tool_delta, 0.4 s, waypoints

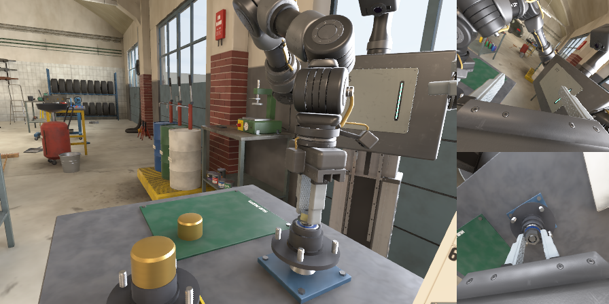R 147 198 431, 0 100 0, 20 0 -98, 32. L 386 -43 478, -60 7 80, 73 -38 58, 110. Base. Camera 314, 1 21 98, 100 -3 0

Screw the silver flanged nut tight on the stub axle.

R500500500500500597483 L500500500 B500500500
